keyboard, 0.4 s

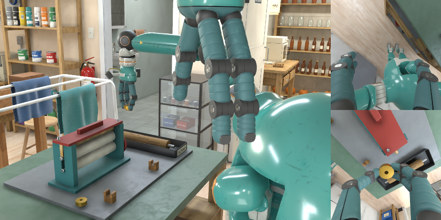R -131 327 1227, 0 100 -1, -47 1 88, 23, tips 0 -21 144, 12 19 146, -12 19 146. L 40 91 349, 0 100 0, -27 0 96, 126, tips 0 75 145, 12 -74 147, -12 -74 147. Base. Camera 1416, 0 27 96, 100 -1 0

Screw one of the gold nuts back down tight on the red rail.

R> a25 s1 q20 x15
